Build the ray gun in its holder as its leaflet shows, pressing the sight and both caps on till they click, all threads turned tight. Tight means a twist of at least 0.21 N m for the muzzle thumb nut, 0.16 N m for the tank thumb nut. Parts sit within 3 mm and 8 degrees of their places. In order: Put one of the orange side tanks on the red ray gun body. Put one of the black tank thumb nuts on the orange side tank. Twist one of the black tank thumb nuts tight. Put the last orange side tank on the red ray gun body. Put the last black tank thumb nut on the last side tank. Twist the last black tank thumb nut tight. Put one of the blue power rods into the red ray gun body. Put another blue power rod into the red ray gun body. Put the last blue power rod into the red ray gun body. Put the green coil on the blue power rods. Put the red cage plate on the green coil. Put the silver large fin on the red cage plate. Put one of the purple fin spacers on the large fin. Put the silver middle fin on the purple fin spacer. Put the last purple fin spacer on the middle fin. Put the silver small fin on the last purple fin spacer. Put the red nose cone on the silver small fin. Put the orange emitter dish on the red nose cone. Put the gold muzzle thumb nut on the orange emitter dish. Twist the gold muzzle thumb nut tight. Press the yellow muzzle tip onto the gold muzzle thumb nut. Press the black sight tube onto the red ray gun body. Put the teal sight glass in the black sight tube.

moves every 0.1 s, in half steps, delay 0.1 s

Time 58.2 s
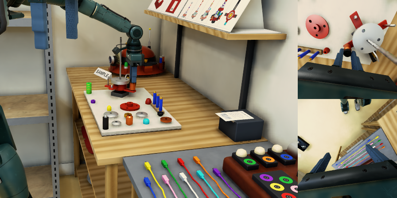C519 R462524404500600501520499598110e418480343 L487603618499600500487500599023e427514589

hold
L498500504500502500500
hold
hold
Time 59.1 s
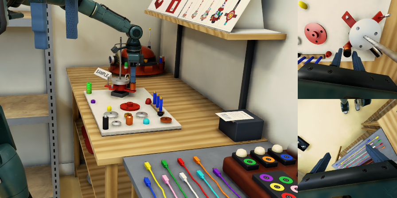C519 R462524404500600501520499598110e418480343 L486603619499600501493499600032e426514589

L500502500500476500500
L500500500500434500500
L500500500500404500500
L500500500500392500500
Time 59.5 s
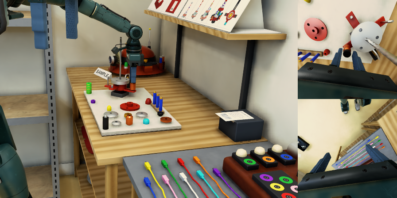C519 R462524404500600501520499598110e418480343 L486603619499600501464499593032e426514589

L500500500500414500500
L502500499500456500500
hold
hold
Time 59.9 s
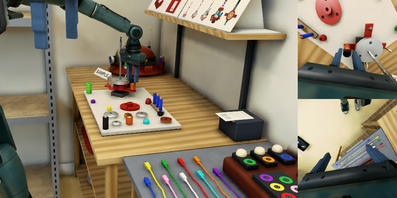C519 R462524404500600501520499598110e418480343 L486603619499600501424499565032e426514589

L500500500500502500483
hold
hold
hold
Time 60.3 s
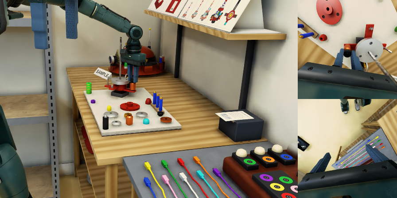C519 R462524404500600501520499598110e418480343 L486603619499600501424499566022e426514589

L500500500500512500500
L500500500500534500491
L500500500500538500500
L500500503500524500500
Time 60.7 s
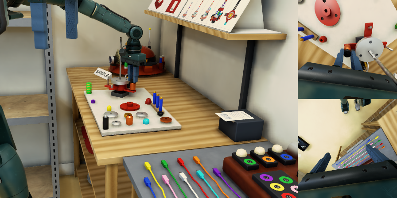C519 R462524404500600501520499598110e418480343 L486603619499600500434499575022e426514589

hold
hold
L500500503500502500511
hold
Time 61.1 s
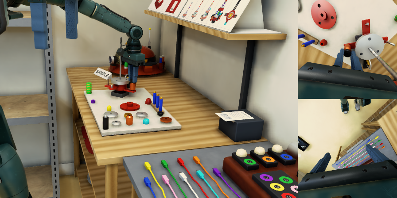C519 R462524404500600501520499598110e418480343 L487603619499600500439499579021e426515589

hold
hold
L499498498
L500486497
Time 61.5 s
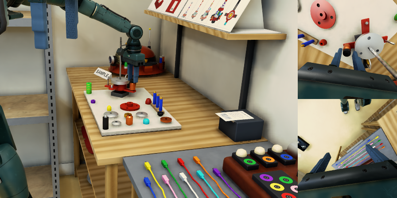C519 R462524404500600501520499598110e418480343 L486603619499600500440499580032e426514589

L499476496500500500508
L500478482
L501486460
L504500432
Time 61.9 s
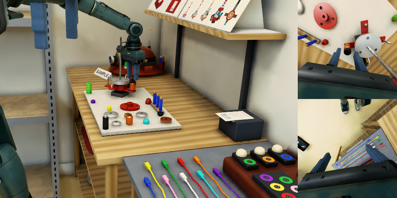C519 R462524404500600501520499598110e418480343 L486599616499600500440499580040e424511591

L503510409
L503516397
L502516392500498500500
L503516391
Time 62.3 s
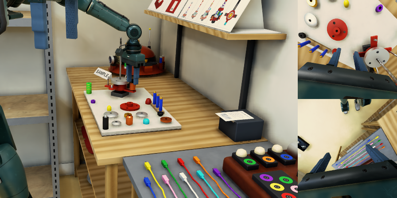C519 R462524404500600501520499598110e418480343 L487601597499600500440499580040e422509591

L503516391
L504516388
L502516389
L503516391
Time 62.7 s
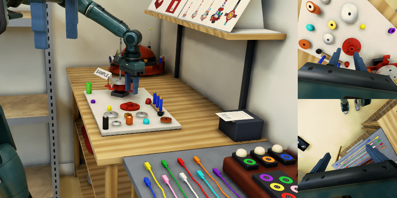C519 R462524404500600501520499598110e418480343 L487605574499600501439499579040e425513590

L503516391500498500500
L504516395
L504516401e539530478
L504514419e533524480
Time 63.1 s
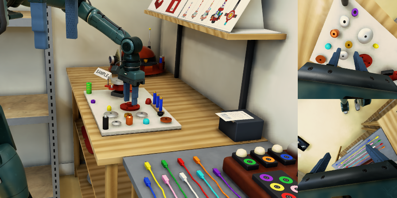C519 R462524404500600501520499598110e418480343 L488608552499600501438499579040e432520586

L503512441e524524482
L500514466
L500518484
hold
